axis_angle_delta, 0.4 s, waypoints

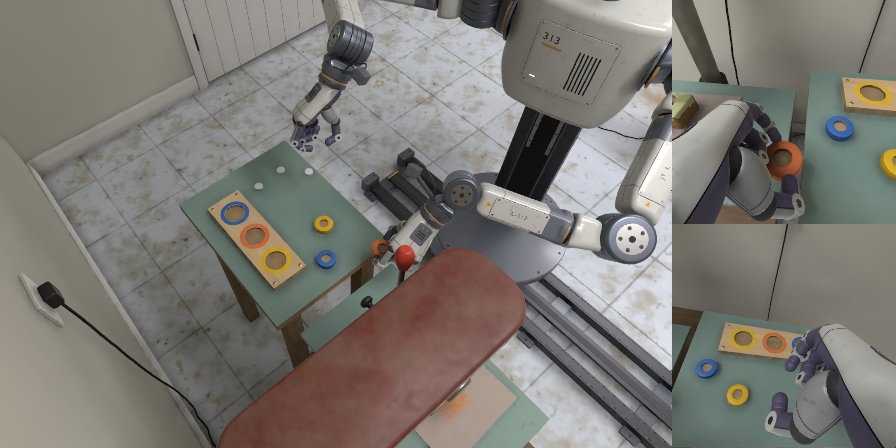R 533 -344 927, 17 29 -94, 83 -55 -2, 15, tips 17 26 107, 17 68 108, 6 44 74, -10 40 66, -22 39 60. L 588 -149 776, 11 -56 -82, -98 -19 0, 25, tips 17 -20 107, 17 -75 109, 6 -45 63, -11 -43 56, -22 -42 51. Base. Camera 1076 112 1734, -43 -33 -84, -58 81 -3

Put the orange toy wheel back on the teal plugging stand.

right position: -2.3 -4.1 -3.9; rotation: -0.86 0.44 -0.26 8.4; gripper: 1.4; thumb: 0.0 0.0 0.0; index: -0.1 0.0 0.0; middle: 0.0 0.0 0.0; ring: 0.0 0.0 0.0; little: 0.0 0.0 0.0
left position: -2.1 -7.1 -2.7; rotation: 0.02 0.01 -1.00 5.9; gripper: 1.0; thumb: 0.0 -1.2 -0.5; index: 0.2 1.5 -0.5; middle: 0.0 0.1 0.1; ring: 0.0 0.0 0.0; little: 0.0 0.0 0.0
